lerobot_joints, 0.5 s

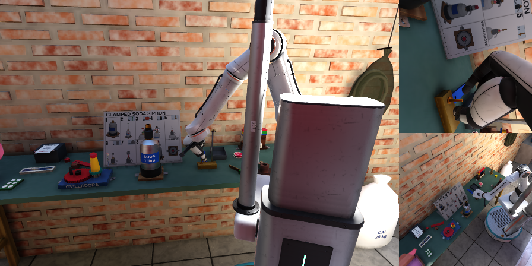R joints -77 16 131 -103 51 79, 343 417 67, 47 -31 -82, 64 76 8, 18, tips 22 39 177, 21 94 178, 9 61 105, -14 57 93, -30 56 85. Torso joints 470. Base. Camera -720 150 586, 91 24 -33, 25 -97 1
{"j1.pos": -76.8, "j2.pos": 16.3, "j3.pos": 131.1, "j4.pos": -102.8, "j5.pos": 51.3, "j6.pos": 78.7, "grip.pos": 13, "thumb_x.pos": 21.7, "thumb_y.pos": 38.6, "thumb_z.pos": 176.6, "index_x.pos": 21.5, "index_y.pos": 94.2, "index_z.pos": 177.9, "middle_x.pos": 9.0, "middle_y.pos": 61.4, "middle_z.pos": 105.4, "ring_x.pos": -13.9, "ring_y.pos": 57.2, "ring_z.pos": 93.5, "little_x.pos": -30.2, "little_y.pos": 55.8, "little_z.pos": 84.9, "t1.pos": 470.2, "forward.pos": 0.0, "left.pos": 0.0, "turn_left.pos": 0.0}

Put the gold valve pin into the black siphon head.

{"j1.pos": -76.9, "j2.pos": 16.8, "j3.pos": 131.1, "j4.pos": -103.3, "j5.pos": 51.3, "j6.pos": 79.4, "grip.pos": 5, "thumb_x.pos": 20.6, "thumb_y.pos": 46.2, "thumb_z.pos": 176.7, "index_x.pos": 21.6, "index_y.pos": 86.5, "index_z.pos": 178.0, "middle_x.pos": 8.9, "middle_y.pos": 61.6, "middle_z.pos": 105.6, "ring_x.pos": -14.8, "ring_y.pos": 57.2, "ring_z.pos": 93.6, "little_x.pos": -29.6, "little_y.pos": 55.9, "little_z.pos": 84.4, "t1.pos": 470.2, "forward.pos": 0.0, "left.pos": 0.0, "turn_left.pos": 0.0}
